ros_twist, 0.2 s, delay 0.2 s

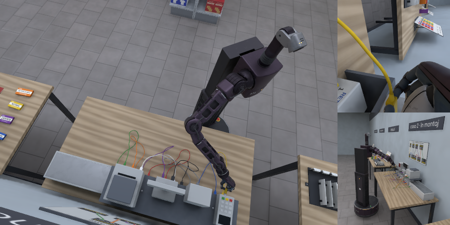R 522 -360 965, 56 -45 -70, 62 78 0, 5, tips 16 27 90, 16 49 92, 5 38 52, -8 37 47, -19 36 43. Base. Camera 426 -771 2210, -36 23 -90, 43 90 6

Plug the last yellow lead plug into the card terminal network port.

twist: {linear: {x: 0.012, y: -0.010, z: -0.001}, angular: {x: 0.00, y: 0.00, z: 0.00}}
gripper: {position: 0.000}
thumb: {thumb_x: 0.000, thumb_y: 0.000, thumb_z: 0.000}
index: {index_x: 0.000, index_y: 0.000, index_z: 0.000}
middle: {middle_x: 0.000, middle_y: 0.000, middle_z: 0.000}
ring: {ring_x: 0.000, ring_y: 0.000, ring_z: 0.000}
little: {little_x: 0.000, little_y: 0.000, little_z: 0.000}
cmd_vel: {linear: {x: 0.000, y: 0.000}, angular: {z: 0.00}}
